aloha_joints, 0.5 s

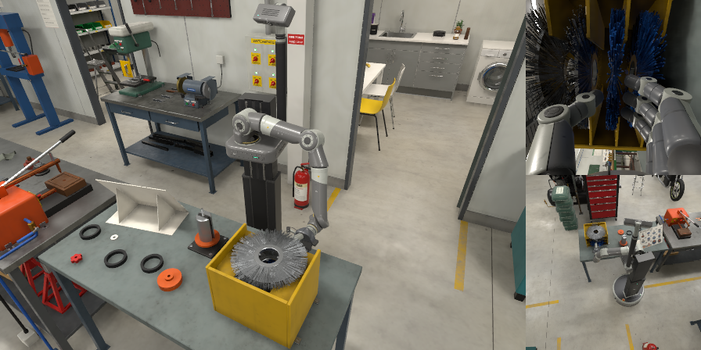R joints -80 87 -22 81 -106 82 -39, 571 407 109, 97 -24 0, 0 -1 -100, 31, tips 0 -28 176, 30 26 178, 0 26 178, -30 25 178. Torso joints 964. Base. Camera 1520 723 1192, -76 -34 -55, -38 93 -4
[-1.399, 1.511, -0.383, 1.416, -1.843, 1.437, -0.672, 0.20, 0.000, -0.028, 0.176, 0.030, 0.026, 0.178, 0.000, 0.026, 0.178, -0.030, 0.025, 0.178, 0.964, 0.000, 0.000, 0.000]

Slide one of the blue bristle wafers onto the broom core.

[-1.398, 1.511, -0.385, 1.417, -1.844, 1.436, -0.671, 0.14, 0.000, -0.024, 0.176, 0.030, 0.021, 0.178, 0.000, 0.021, 0.178, -0.030, 0.021, 0.178, 0.964, 0.000, 0.000, 0.000]
